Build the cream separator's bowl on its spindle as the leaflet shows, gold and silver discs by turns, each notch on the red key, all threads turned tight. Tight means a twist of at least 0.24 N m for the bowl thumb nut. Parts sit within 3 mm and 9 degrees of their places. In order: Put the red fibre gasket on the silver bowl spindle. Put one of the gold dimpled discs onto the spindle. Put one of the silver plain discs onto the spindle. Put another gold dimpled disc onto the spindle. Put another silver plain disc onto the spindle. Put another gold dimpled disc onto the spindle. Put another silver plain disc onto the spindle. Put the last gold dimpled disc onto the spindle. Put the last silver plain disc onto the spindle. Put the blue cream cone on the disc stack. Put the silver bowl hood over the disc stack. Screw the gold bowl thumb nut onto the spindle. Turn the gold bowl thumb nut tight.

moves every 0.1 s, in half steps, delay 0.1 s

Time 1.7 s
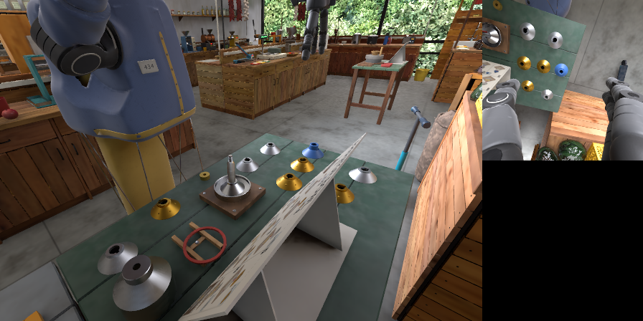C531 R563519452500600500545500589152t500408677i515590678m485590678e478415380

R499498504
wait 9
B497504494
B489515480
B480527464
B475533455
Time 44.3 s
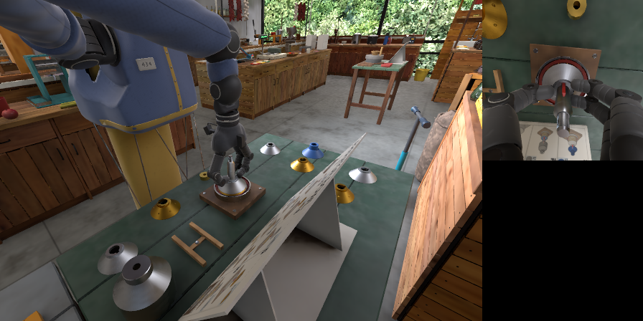C531 R493597380500600500562500579026t500474659i515523660m485523660e416467320

R500498503m500510500
Rt500497500m500509500
Rm500503500
Rm500499500
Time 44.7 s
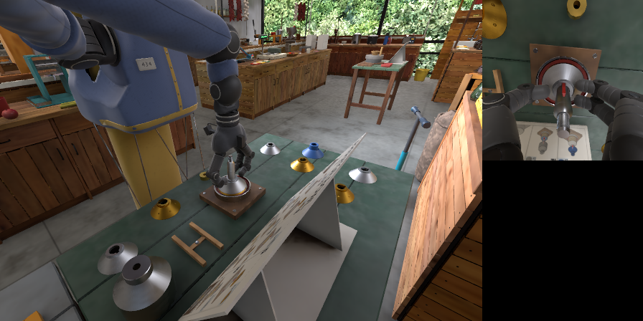C531 R493597380500600500562500579041t500468659i515530660m485532660e416467320

hold
Rm500498500
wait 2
R500484503
R500466503500498500500e488478503
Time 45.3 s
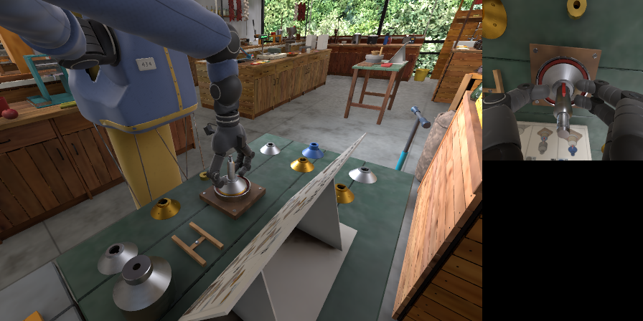C531 R493597380500600500562500579041t500468659i515531660m485531660e416467320

R500440503500492500500e481464506
R500418503500484500500e474452508
R499406502500474500500e470448510
R494410501500470500500e467450511
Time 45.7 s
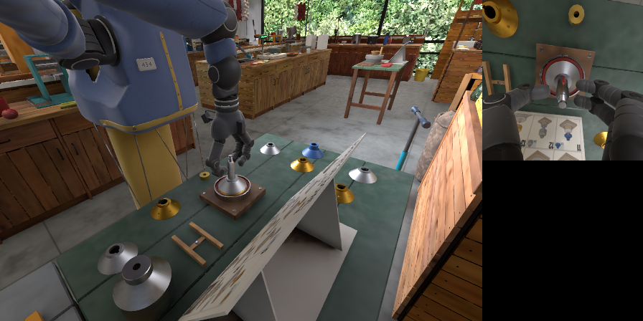C531 R493585380500600500556500583041t500468659i515531660m485531660e412458322

R480432497500472500500
R459458492499474502500
R433488483499472502500
R415510477500468503500
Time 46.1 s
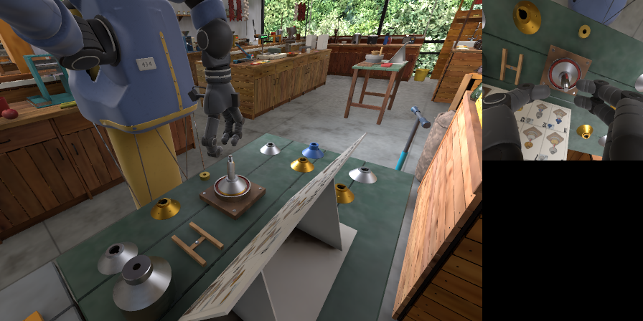C531 R488571379501600500537500593041t500468659i515531660m485531660e403449323

R405526478502466501500e411524472
R405530477500464500500
R405530480499464502500
R408534480499464502500
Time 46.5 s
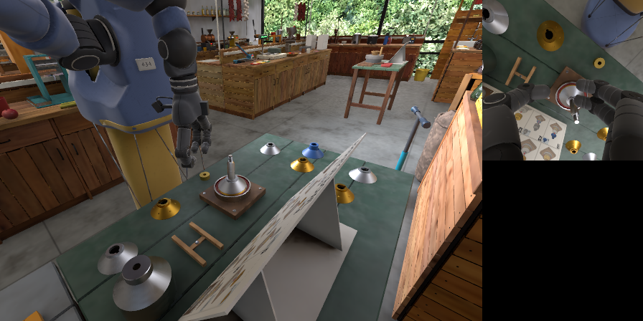C531 R468576373501600500511500599041t500468659i515531660m485531660e383454317

R411544479499462502500e409548478
R420554481500466503500e421550482
R442560487499474502500e446548483
R465560494499482502500e476546485
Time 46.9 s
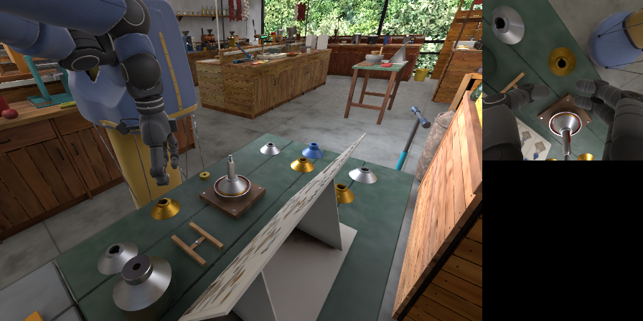C531 R449586368500600500483500599041t500468659i515531660m485531660e365464313

R484546498499492502500e491534488
R494528501e495522494
R498512503e495512496
hold
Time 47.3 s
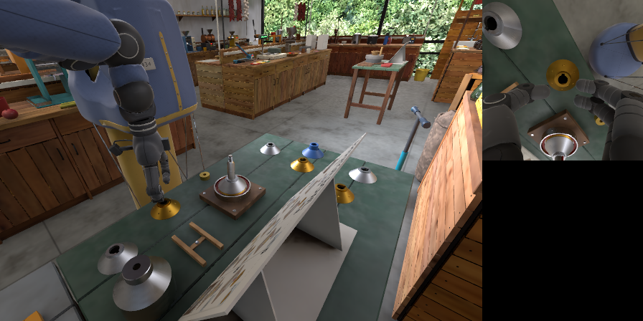C531 R444597367500600500475500597041t500468659i515531660m485531660e363470310

hold
hold
R500510500500498500500
R500526500
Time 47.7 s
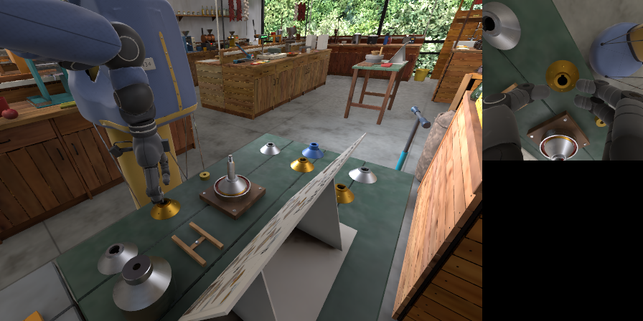C531 R444597367500600500475500597041t500468659i515531660m485531660e363471310

R499538502500498500500
R499542502
R499534502498498499500
R499518502e492528494
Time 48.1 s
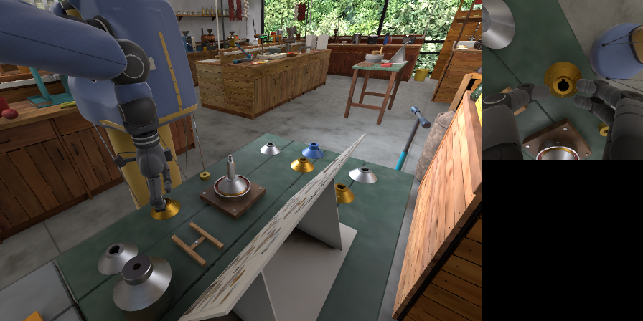C531 R444605367499600500474500597041t500468659i515531660m485531660e366476309

hold
hold
R499498504
Rt500509500i500492500m500492500
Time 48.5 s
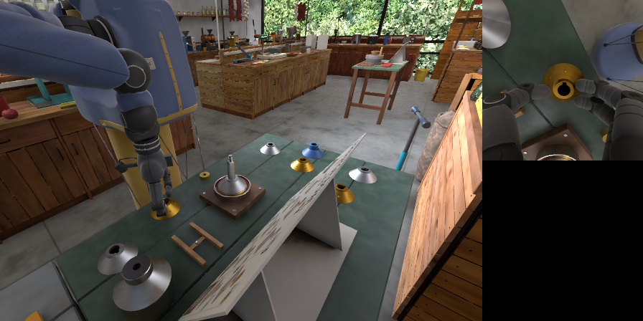C531 R444608366500600500473500596041t500468659i515531660m485531660e366479308

R500498503t500512500i500488500m500488500
Rt500511500i500488500m500488500
Rt500498500i500500499m500500499
Rt500498498i500499498m500500498
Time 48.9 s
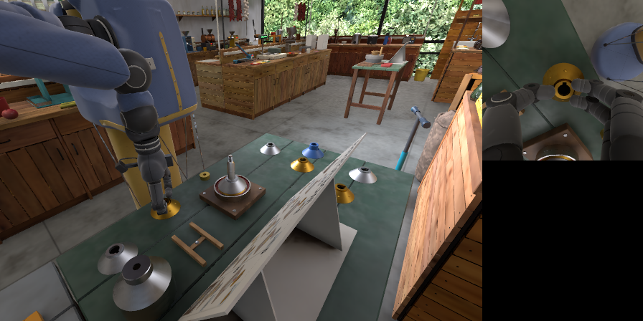C531 R444608367500600500473500596024t500476659i515523661m485523661e366479308

Rt500500497i500498497m500499497
Rt500504498i500496499m500496499
Ri500496499m500496499
Rt500500501i500501501m500501501
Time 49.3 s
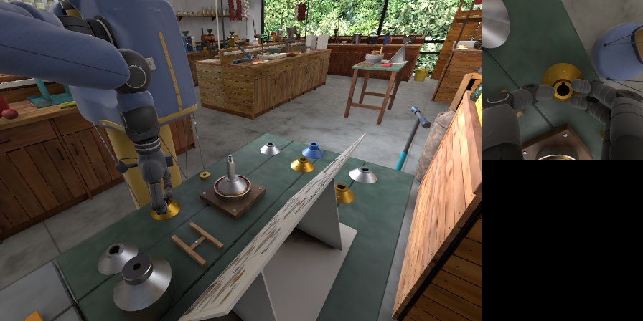C531 R444608367500600500473500596024t500475658i515522659m485522659e366479308

Rt500502500i500499500m500499500
Rt500505498i500498499m500498499
R500494503t500506498i500496499m500497499
R500488503
R499474502i500495498m500495498
R499452502500504500500t500506497
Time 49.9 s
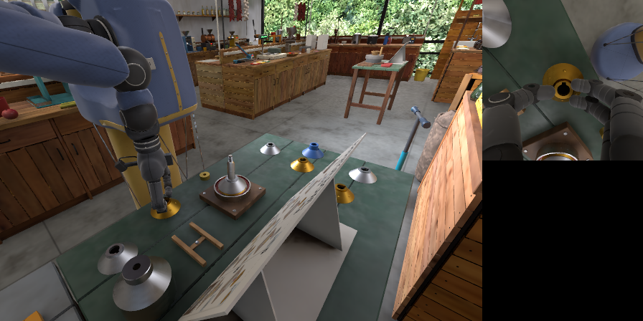C531 R444607367500600500473500596024t500476658i515523660m485523660e366478308

R502430504500510500500
R508412506500522500500e478454513
R517406507499534502500e489444515
R542410514499538502500e519444514
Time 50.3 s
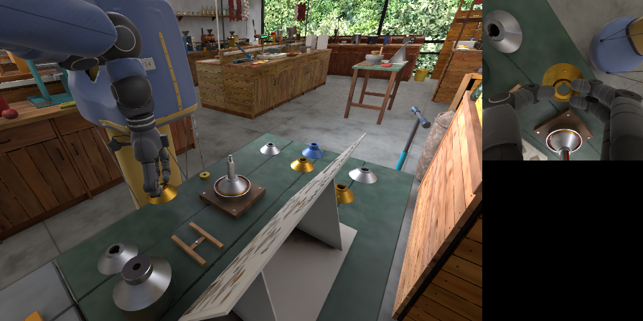C531 R445591367501600500485501599024t500476658i515522660m485522660e361471310

R563422519500538503500e547446514
R579438524500538503500
R587452527500536500500
R589458528500536500500
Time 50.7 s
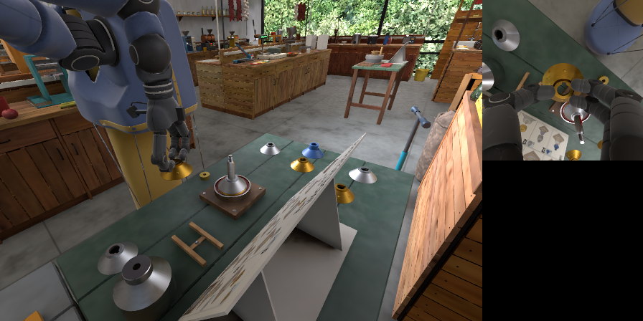C531 R459575371500600500515500599024t500476658i515522660m485522660e372458314

R589458528500538500500e579468521
R592460527498538499500e579470524
R589464528500536497500e574478524
R583480526501532498500e569488521
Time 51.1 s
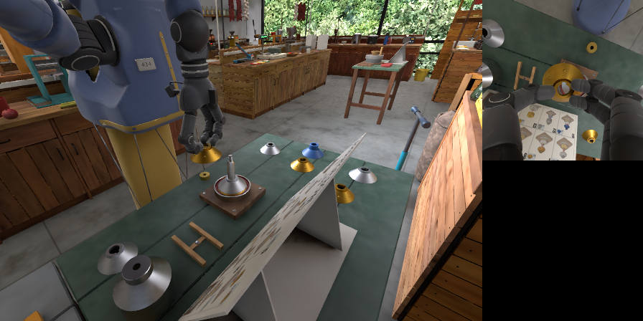C531 R479567376499600499542501591024t500476658i515522660m485522660e392450320

R571500522501528498500
R545528516500522497500
R523548509498516499500
R506550505
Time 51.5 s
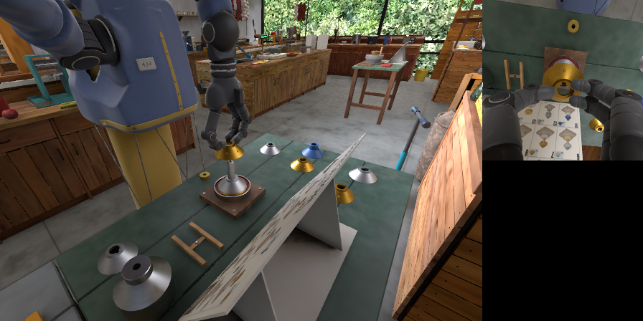C531 R493570380499600500560500580024t500476658i515522660m485522660e406450323

R500542503500504497500
R498530503e500520493
R498518503
hold
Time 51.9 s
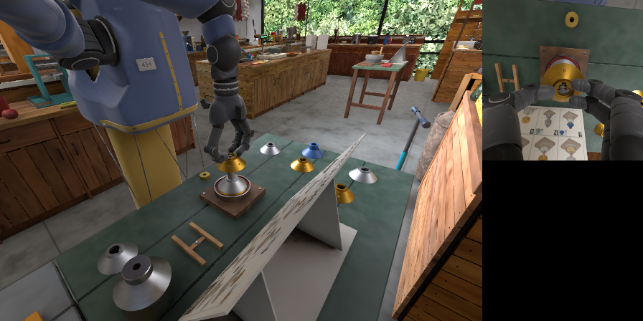C531 R493579380500600500562500578024t500476658i515522660m485522660e411456322

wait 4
R499498502
hold
hold
hold
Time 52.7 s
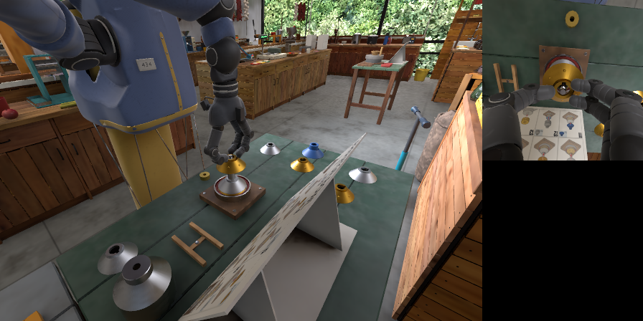C531 R493579380500600500562500579024t500476658i515522660m485522660e410456322

R499500502
R499502502
R499504502
R500506503
R500508503
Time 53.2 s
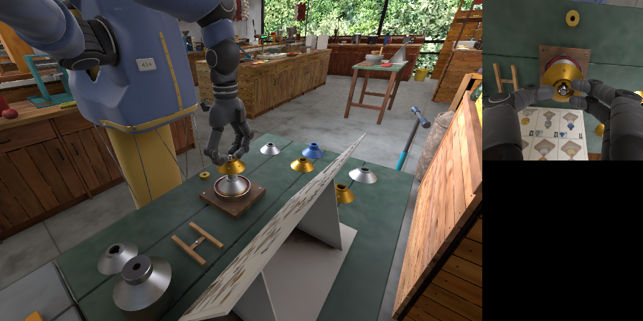C531 R493580380500600500562500579024t500476658i515522660m485522660e410457322

R498510503
R498508503
R500508503
R500508503
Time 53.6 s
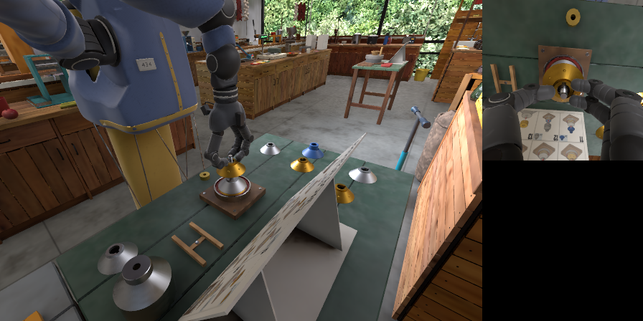C531 R493583380500600500562500579024t500476658i515522660m485522660e411458321

R500508503
R499508502
R499508502
R499508504
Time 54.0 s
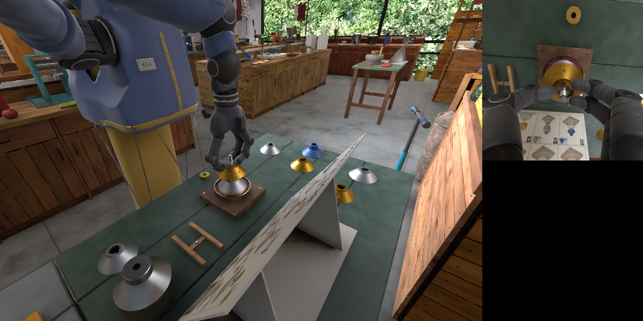C531 R493585380500600500562500579024t500476658i515522660m485522660e412460321

R499508504
R500508503
R500508503
R500506503
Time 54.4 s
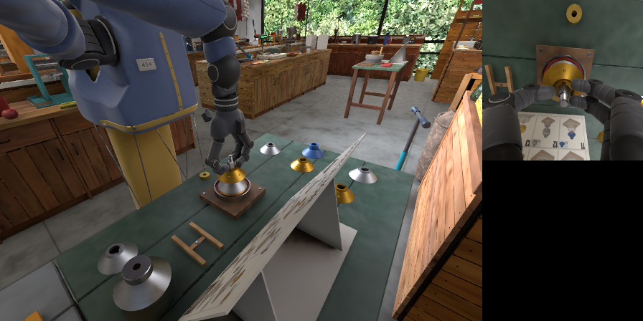C531 R493588380500600500562500579024t500476658i515522660m485522660e413462321

R499506502
R499508502
R499508504
R499508504
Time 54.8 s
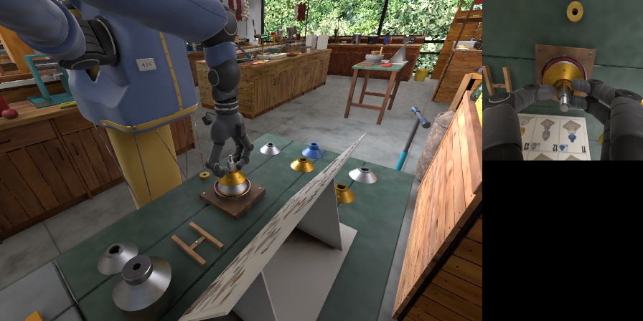C531 R493590380500600500562500579024t500476658i515522660m485522660e413463320

R500508503e503504500
R499508502
R498508503
R498508503
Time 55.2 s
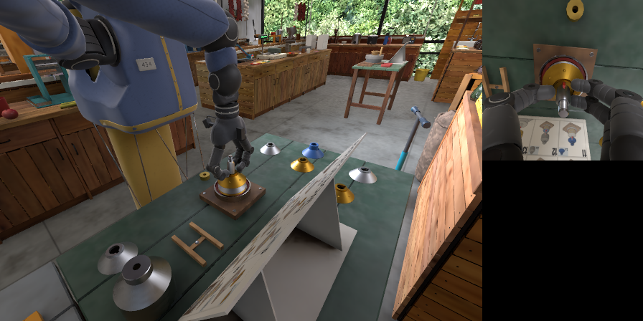C531 R493592380500600500562500579024t500476658i515522660m485522660e414464320

R499508502
R499508502
R500508503t500505498
R499506504t500502499i500497499m500498499
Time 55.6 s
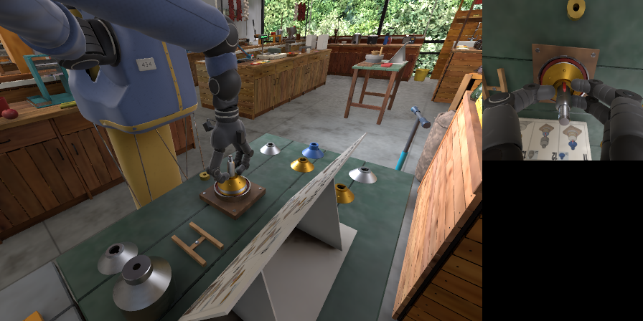C531 R493595380500600500562500578024t500476658i515522660m485522660e415466320

Rt500499500i500501500m500501500
Rt500498500i500502500m500502500
R499498502t500497500i500504500m500504500
Rt500495500i500505500m500505500
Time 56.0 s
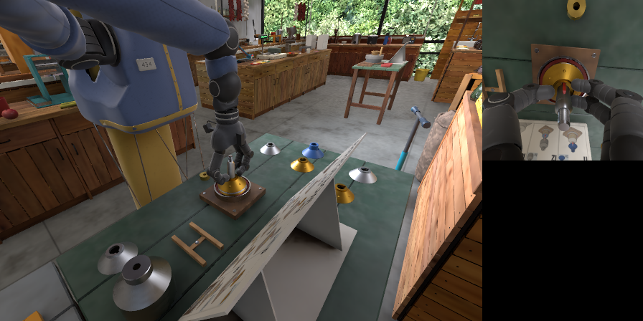C531 R493596380500600500562500579026t500475658i515523660m485523660e415466320

Rt500493500i500507500m500506500
Rt500495500i500505500
Rm500503500
hold
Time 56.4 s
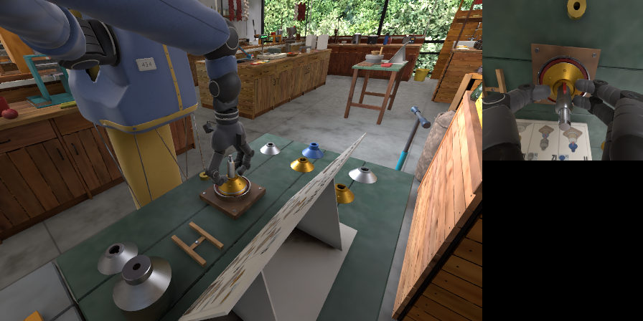C531 R493596380500600500562500578039t500469658i515530660m485529660e415466320

hold
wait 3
R500482503
R500464503500498500500
R500436503500484500500e482464507
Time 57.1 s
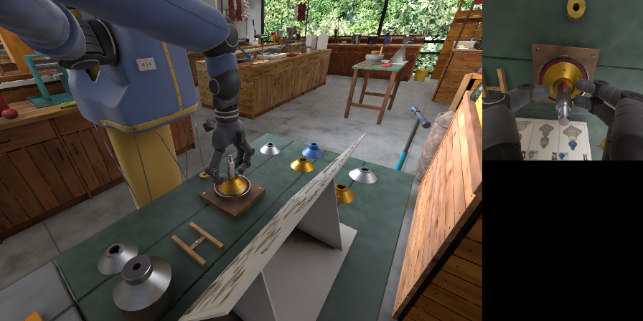C531 R493593380500600500562500579040t500468658i515530660m485530660e415466320

R500416503500468500500e476446512
R502408507500454500500e477444515
R507418515500444503500e488452516
R517444537500442503500e518460526
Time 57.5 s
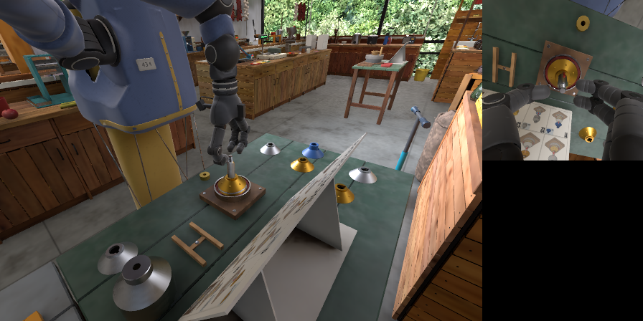C531 R494576381501600500537500593040t500468658i515530660m485530660e410455322

R532472561500440500500e548470533
R542496581500434500500
R545514590500430500500
R545524595500426500500e592500547
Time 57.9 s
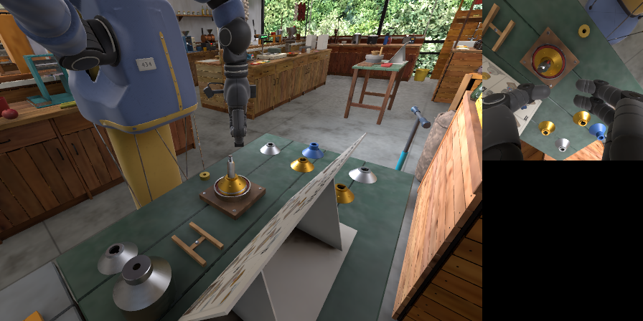C531 R501571395500600500489500599040t500468658i515530660m485530660e420447330

R546522593500426500500e589498551
R545522595501426498500e587502554
R543522594501426498500e583506556
R546524593503426500500e581508559
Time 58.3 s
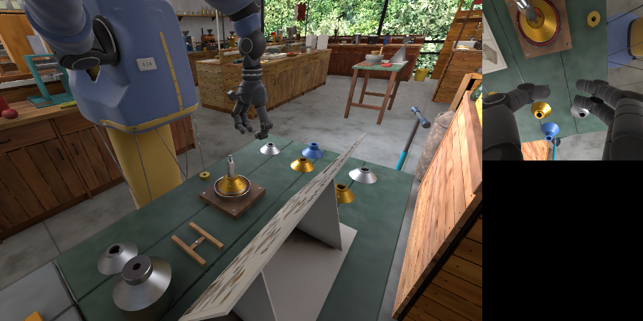C531 R511577415500600499437500577040t500468658i515530660m485530660e441446342

R546524593503426500500e580508563
R546522593501426498500e575506567
R544524592501426498500e572508570
R544530592501426498500e572512575
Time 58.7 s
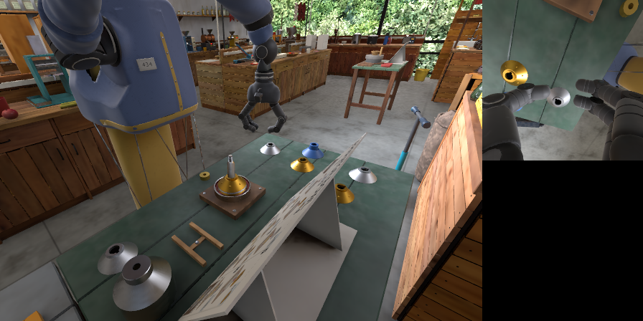C531 R522583435499600499405499531040t500468658i515530660m485530660e460446358

R542534588501430498500e569516575
R532544571501448498500e557526557
R523552549501466498500e544534538
R513544527502484497500e527532517
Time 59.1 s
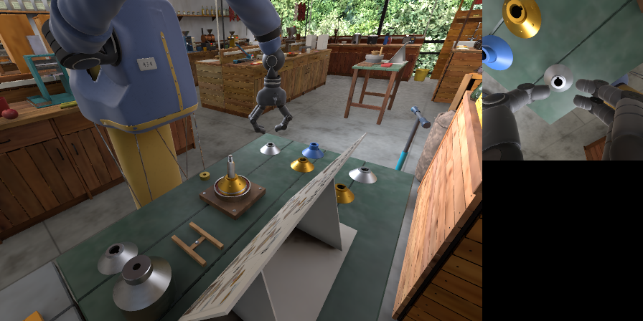C531 R530592452499600499401499485040t500468658i515530660m485530660e475449375

R503528512501496498500e515524503
R500510503
R499502502
hold
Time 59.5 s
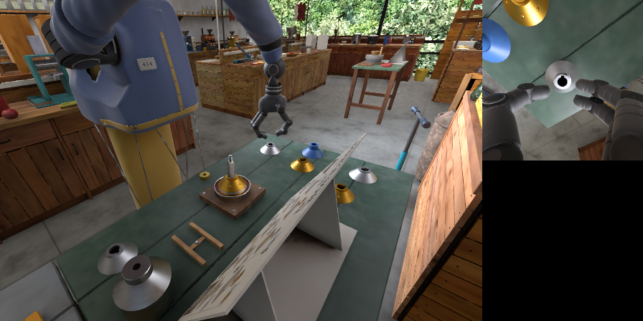C531 R531598454499600500402499480040t500468658i515530660m485530660e480454378

hold
R502510504
R503524502
R503536502
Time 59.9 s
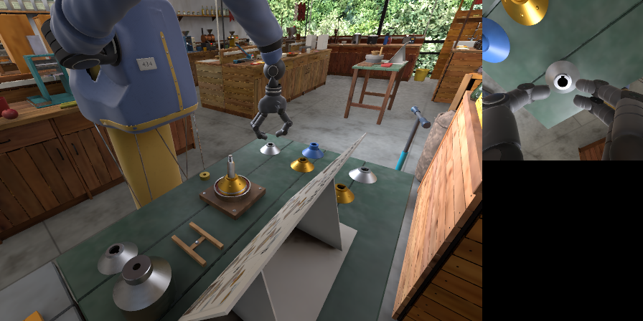C531 R532600454500600500402500480040t500468658i515530660m485530660e480455378

R500540503
R499530504
R499516504
R499506502
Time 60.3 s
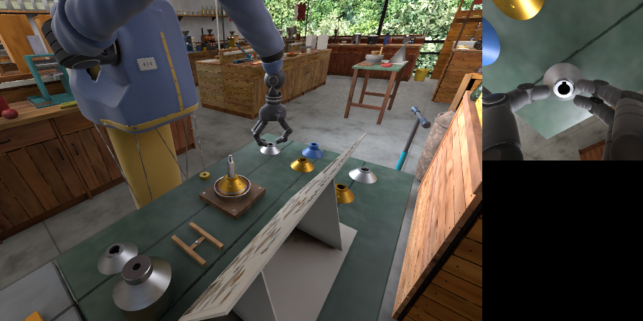C531 R532607454499600500402499480040t500468658i515530660m485530660e483461378

hold
hold
Rt500506500i500496500m500496500
Rt500514500i500488500m500488500
Ri500488500
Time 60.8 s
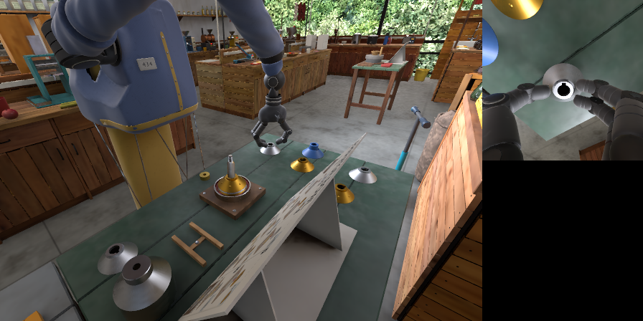C531 R532608454500600500402500480039t500469658i515530660m485530660e483462378

Rt500499500i500500499m500501500
Rt500499498i500501498m500500498
Rt500501497i500499498m500498498
Rt500506497i500495498m500495498
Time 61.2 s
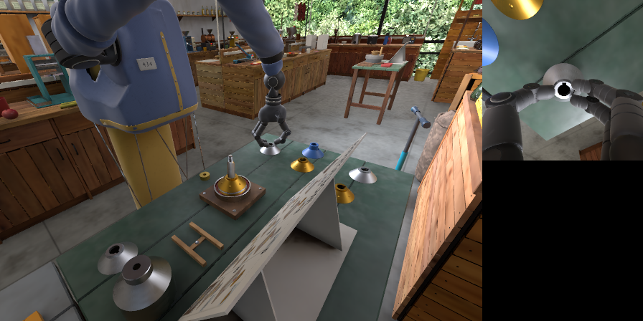C531 R532608454500600500402500480027t500475659i515524660m485525660e483462378

Ri500495499m500495499
Rt500499501i500501501m500501501
Rt500501500i500499500m500499500
Rt500504499i500497499m500497499
R500496503t500506498i500496499m500495498
R500486503
R497472500500502500500
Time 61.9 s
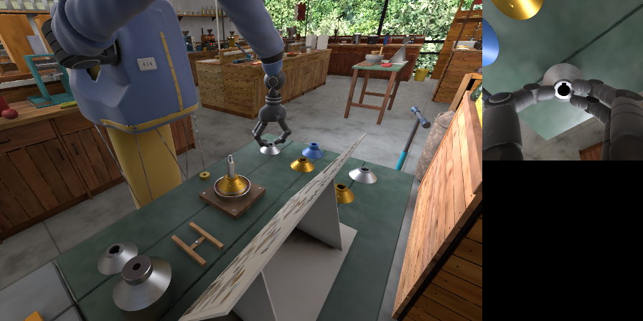C531 R532607454500600500402500480024t500477658i515523660m485523660e483462378

R495448494500510500500i500495498
R489430482500524500500
R480426460500548500500e453464456
R470432443499566502500
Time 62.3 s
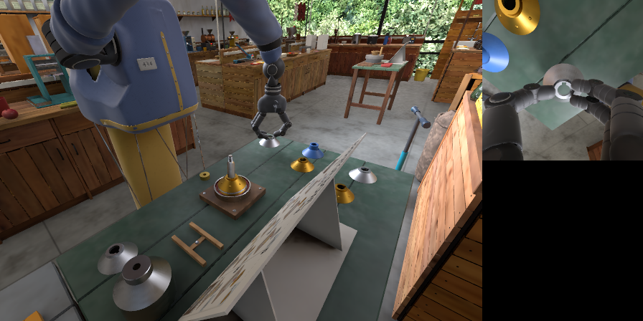C531 R530595451500600500400500494024t500477658i515523660m485523660e478456375

R464446431499572502500
R462458427499574502500
R460464423499576502500e432494428
R458464425499574502500e428494430
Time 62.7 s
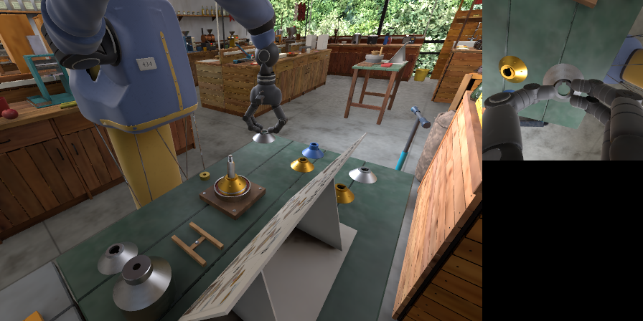C531 R522584435500600500413500549024t500477658i515523660m485523660e464451359

R458464425499572502500e427496434
R458464422499574502500e423496439
R460464423499574502500e423496443
R460464423499574502500e420500444
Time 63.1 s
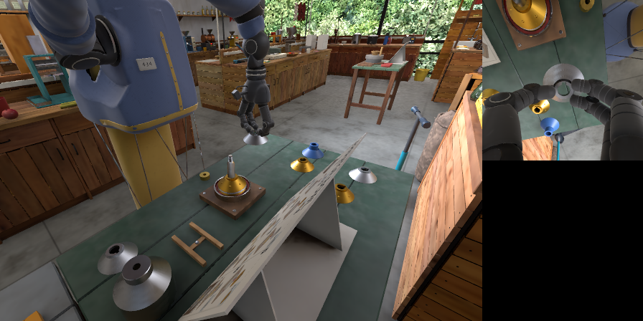C531 R513577417501600501453500589024t500477658i515523660m485523660e447449345

R458466425498574503500e420500446
R458466422499576502500e418500452
R458464422499576502500e416498459
R458466425499572502500e418500463
